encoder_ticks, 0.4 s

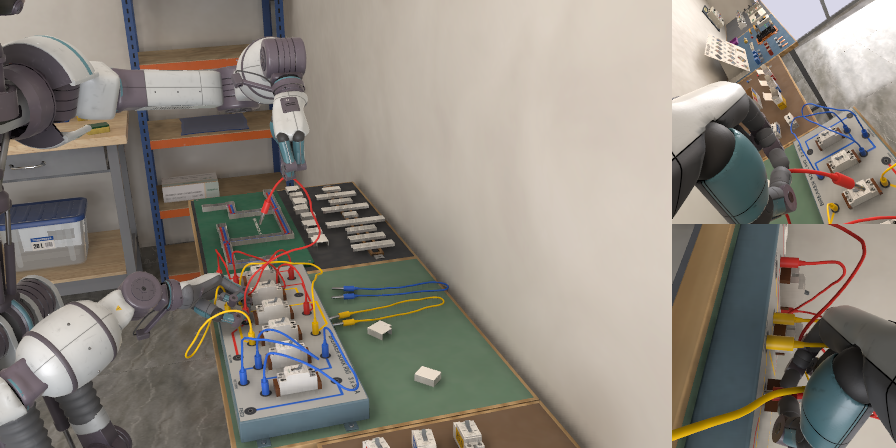R joints 19 30 -62 124 -16 -35 -21, 463 121 69, 88 12 -46, -4 98 19, 0, tips 22 43 133, 28 69 135, 9 56 79. L joints 78 56 -58 118 90 -70 -3, 568 136 378, 1 -3 -100, -47 88 -3, 0, tips 24 -48 134, 28 -65 136, 9 -56 79. Torso joints 569. Base. Camera 1005 -1167 843, -24 89 -38, 97 24 -4
2261,2394,1346,3461,1860,1653,1808,0,22,43,133,28,69,135,9,56,79,2934,2689,1385,3395,3077,1250,2016,0,24,-48,134,28,-65,136,9,-56,79,569,0,0,2048

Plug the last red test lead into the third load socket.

2248,2389,1350,3437,1844,1675,1811,0,27,66,121,32,48,122,9,56,79,2935,2689,1386,3392,3078,1250,2014,0,28,-72,119,33,-44,121,9,-55,79,568,0,0,2048
